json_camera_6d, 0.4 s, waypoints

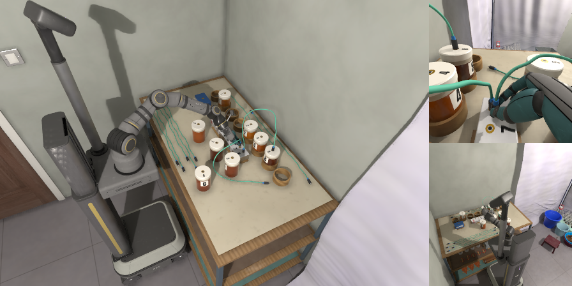R 137 -7 1499, 65 46 61, 10 74 -66, 0, tips 12 38 104, 13 58 105, 6 38 53. Base. Camera 1187, 0 -68 -73
{"arm": {"position": [0.137, -0.007, 1.499], "rotation": [0.758, -0.488, -0.433, 0.098, 0.742, -0.664], "gripper": 0.000, "thumb": [0.012, 0.038, 0.104], "index": [0.013, 0.058, 0.105], "middle": [0.006, 0.038, 0.053]}, "base": [0.000, 0.000, 0.000]}

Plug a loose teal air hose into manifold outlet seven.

{"arm": {"position": [0.139, -0.006, 1.519], "rotation": [0.758, -0.488, -0.433, 0.098, 0.742, -0.664], "gripper": 0.000, "thumb": [0.014, 0.053, 0.098], "index": [0.015, 0.044, 0.101], "middle": [0.006, 0.038, 0.052]}, "base": [0.000, 0.000, 0.000]}
